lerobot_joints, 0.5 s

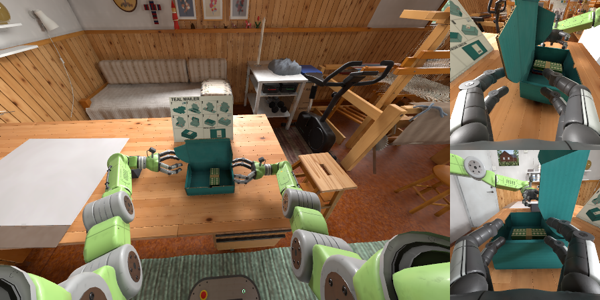R joints 16 31 24 13 135 -133 27, 575 -89 954, 1 100 3, 100 -1 0, 72, tips 19 -44 147, 18 44 147, -18 43 147, -18 -45 147. L joints 25 30 41 9 111 -120 28, 636 201 975, 23 -92 -31, -97 -25 0, 58, tips 19 37 147, 18 -37 147, -18 -38 146, -18 37 146. Torso joints 715. Base. Head -4 45. Camera 111 -5 1570, 71 -5 -71, -7 -100 0
{"right_j1.pos": 16.2, "right_j2.pos": 30.9, "right_j3.pos": 23.9, "right_j4.pos": 13.1, "right_j5.pos": 135.0, "right_j6.pos": -133.3, "right_j7.pos": 26.6, "right_grip.pos": 57, "right_thumb_x.pos": 18.5, "right_thumb_y.pos": -44.2, "right_thumb_z.pos": 146.8, "right_index_x.pos": 18.4, "right_index_y.pos": 44.2, "right_index_z.pos": 146.8, "right_middle_x.pos": -18.4, "right_middle_y.pos": 43.1, "right_middle_z.pos": 146.8, "right_ring_x.pos": -18.4, "right_ring_y.pos": -45.0, "right_ring_z.pos": 146.8, "left_j1.pos": 25.3, "left_j2.pos": 30.0, "left_j3.pos": 41.5, "left_j4.pos": 8.7, "left_j5.pos": 111.1, "left_j6.pos": -120.1, "left_j7.pos": 28.0, "left_grip.pos": 46, "left_thumb_x.pos": 18.6, "left_thumb_y.pos": 36.6, "left_thumb_z.pos": 146.8, "left_index_x.pos": 18.4, "left_index_y.pos": -37.4, "left_index_z.pos": 146.5, "left_middle_x.pos": -18.4, "left_middle_y.pos": -37.6, "left_middle_z.pos": 146.5, "left_ring_x.pos": -18.4, "left_ring_y.pos": 37.0, "left_ring_z.pos": 146.4, "t1.pos": 715.3, "forward.pos": 0.0, "left.pos": 0.0, "turn_left.pos": 0.0, "pan.pos": -3.9, "tilt.pos": 45.0}

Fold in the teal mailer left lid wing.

{"right_j1.pos": 16.2, "right_j2.pos": 31.7, "right_j3.pos": 21.8, "right_j4.pos": 13.1, "right_j5.pos": 133.4, "right_j6.pos": -133.0, "right_j7.pos": 25.0, "right_grip.pos": 57, "right_thumb_x.pos": 18.5, "right_thumb_y.pos": -43.8, "right_thumb_z.pos": 146.7, "right_index_x.pos": 18.4, "right_index_y.pos": 44.4, "right_index_z.pos": 146.9, "right_middle_x.pos": -18.4, "right_middle_y.pos": 44.6, "right_middle_z.pos": 146.7, "right_ring_x.pos": -18.4, "right_ring_y.pos": -44.2, "right_ring_z.pos": 146.8, "left_j1.pos": 24.0, "left_j2.pos": -5.0, "left_j3.pos": 72.0, "left_j4.pos": 19.9, "left_j5.pos": 109.0, "left_j6.pos": -113.4, "left_j7.pos": 33.1, "left_grip.pos": 38, "left_thumb_x.pos": 18.7, "left_thumb_y.pos": 36.8, "left_thumb_z.pos": 146.8, "left_index_x.pos": 18.4, "left_index_y.pos": -36.2, "left_index_z.pos": 146.5, "left_middle_x.pos": -18.4, "left_middle_y.pos": -37.3, "left_middle_z.pos": 146.4, "left_ring_x.pos": -18.4, "left_ring_y.pos": 37.1, "left_ring_z.pos": 146.3, "t1.pos": 714.2, "forward.pos": -0.1, "left.pos": 0.0, "turn_left.pos": 0.0, "pan.pos": -3.9, "tilt.pos": 44.9}
